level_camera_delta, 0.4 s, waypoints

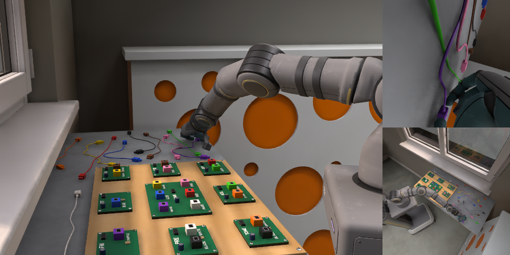R 21 330 1298, 38 59 71, -88 1 47, 12, tips 14 22 90, 15 57 92, 5 36 63. Base. Camera 1133, 0 22 98, 100 1 0

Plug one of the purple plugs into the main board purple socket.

R503505505500500499501t500500500i499500499m500500499
